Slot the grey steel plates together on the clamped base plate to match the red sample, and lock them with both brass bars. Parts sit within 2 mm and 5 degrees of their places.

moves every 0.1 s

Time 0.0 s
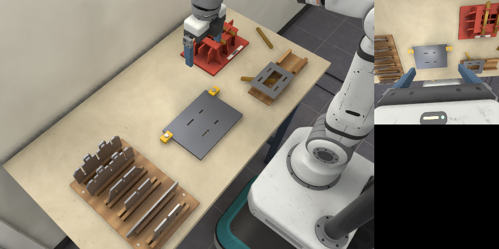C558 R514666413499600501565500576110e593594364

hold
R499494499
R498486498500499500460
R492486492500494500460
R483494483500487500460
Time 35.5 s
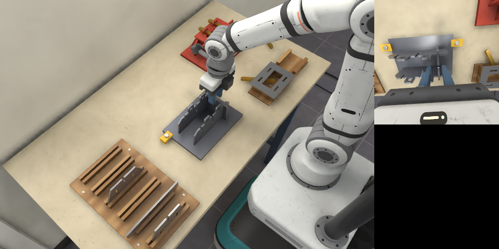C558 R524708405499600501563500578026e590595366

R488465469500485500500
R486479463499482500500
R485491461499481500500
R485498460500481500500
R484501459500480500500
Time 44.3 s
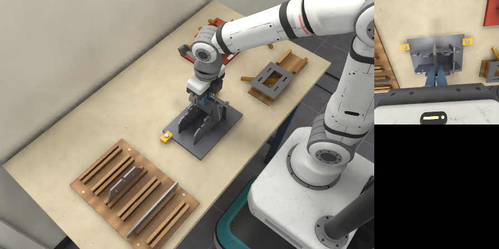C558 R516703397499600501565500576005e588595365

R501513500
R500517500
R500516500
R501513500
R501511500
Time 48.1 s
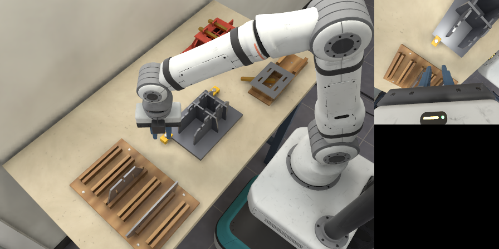C558 R484700365500600501600500498026e567600361

R476502476500519501500
R476502476500519500500
R476503476500519500500
R476505476499518501500
R477505476499518501500
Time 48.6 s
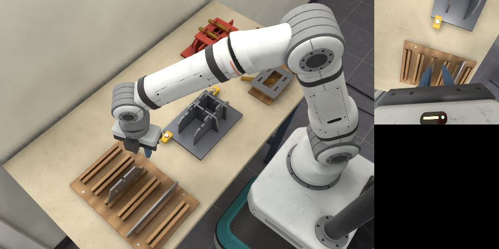C558 R471702353500600501594500465026e556604357

R477505476500519501500
R476505477500519500500
R479505479500516501500
R483506484500513501500
R490509489500509501500
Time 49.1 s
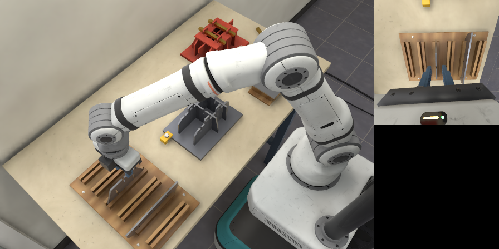C558 R460705342499600501579501438026e546610352

R494512494500505500500
R498509498
R499505499
R500502500
hold
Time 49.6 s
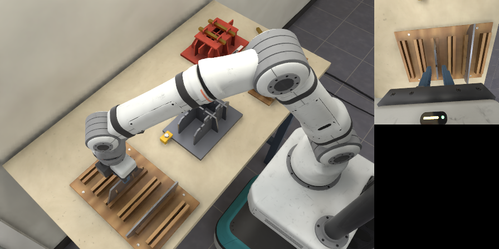C558 R459709340499600501576501435026e543612351

hold
hold
hold
R500506500499500500500
R501513501
R501519501
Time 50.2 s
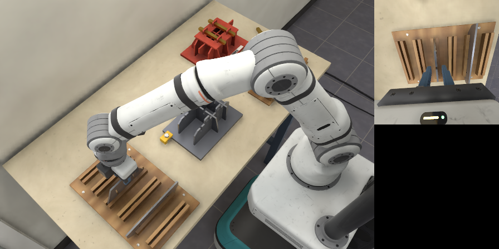C558 R459712341499600500576500435026e542613352

R500521500
R500519500
R500515500
R500507500
R500502500
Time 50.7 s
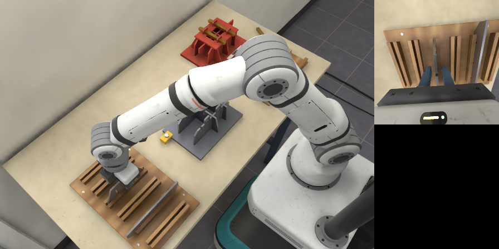C558 R459720340499600500576500435026e539615351

hold
R500500500500500500474
hold
hold
hold
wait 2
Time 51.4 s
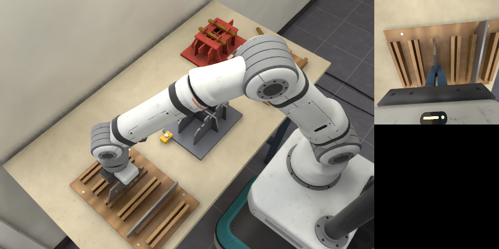C558 R459720340499600500576500435005e539615351

hold
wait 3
R500491500
R501482501500499500500
R505473505500495500500
R511469510500491500500
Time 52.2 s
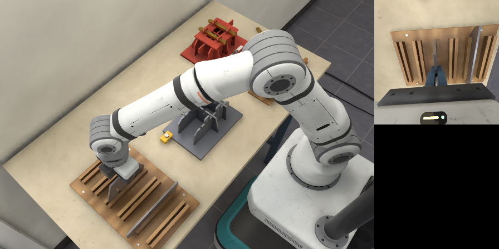C558 R460712342499600500579500438005e542613352

R516469515500485500500
R519471518500482500500
R520473519500481500500
R520473519500482500500
R521475519500482500500
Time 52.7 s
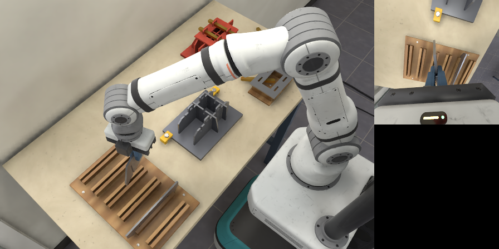C558 R470698351499600500594501466005e555605356

R521476519500481500500
R520478519500481500500
R520481519500481499500
R520484519500481499500
R520486519500481500500
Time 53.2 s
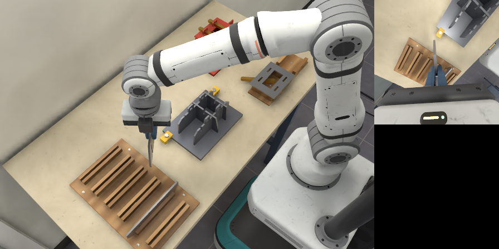C558 R481688361499600499600501500005e567599360

R521487520500481500500
R521490519500481500500
R520493519500482500500
R520495519501482500500
R520497520501481500500
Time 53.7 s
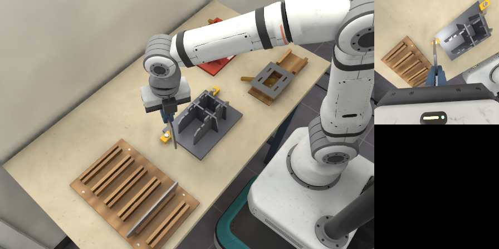C558 R491685371499600500594501534005e578596362

R520499520501481500500
R521502519500481499500
R521503519500481500500
R520505519500481500500
R520507519501482500500
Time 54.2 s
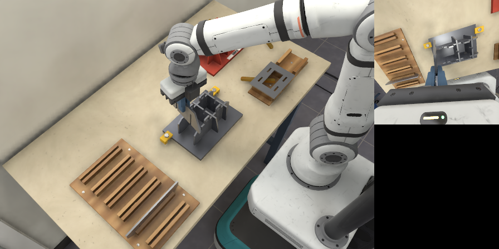C558 R502687381499600500577501564005e586595363

R517514516501485500500
R514521513500488500500
R509524508500492500500
R504521504500496500500
R501515501
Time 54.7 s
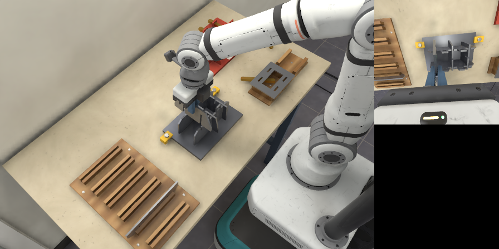C558 R507698386499600500566500575005e586595364

R501510500
R501506500
R500503500
hold
hold
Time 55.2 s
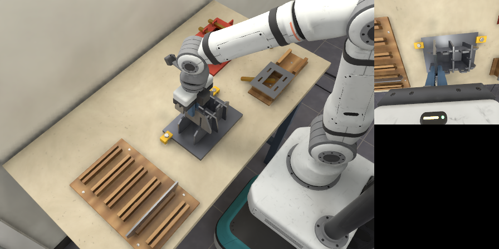C558 R507701386499600500566500575005e585595364

hold
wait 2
R500502500
R500505500
R500508499
R500509499
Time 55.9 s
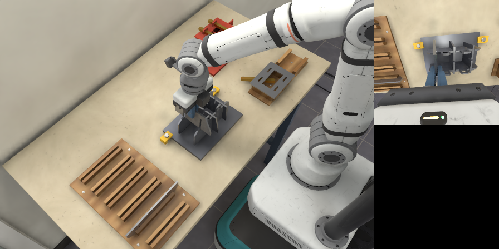C558 R507703386499600500566500575005e583595365

R501513500
R501517500
R500519500
R500519500
R500514500
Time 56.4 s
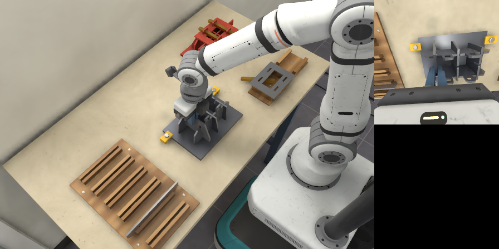C558 R507713386499600500566500575005e578596366

R501510500
R501510500
R500512500
R500511500
R500508500
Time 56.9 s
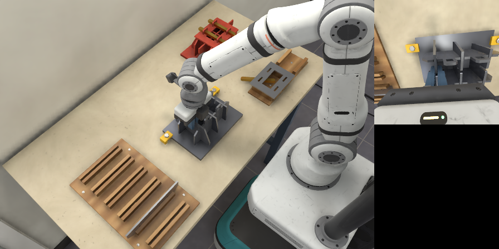C558 R507719386499600500566500575005e574598367

hold
hold
hold
R501500499500499500521
hold
R500500500500500500500
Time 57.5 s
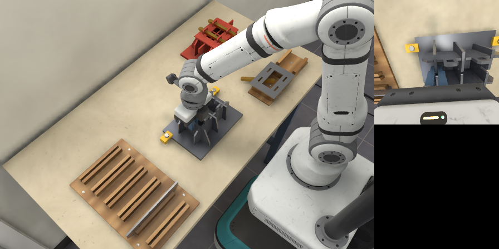C558 R507720386499600500565500576011e573598367

R500500500
hold
hold
hold
hold
R500491500
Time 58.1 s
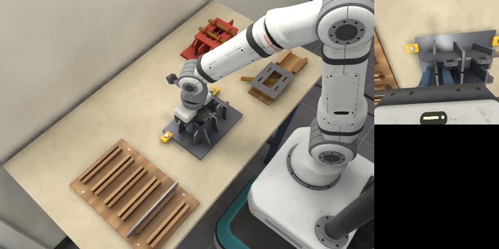C558 R507719386499600500565500576026e573598367

R500481499500499500500
R498467496500497500500
R496460491500494500500
R493464484500488500500
R491475477500483500500
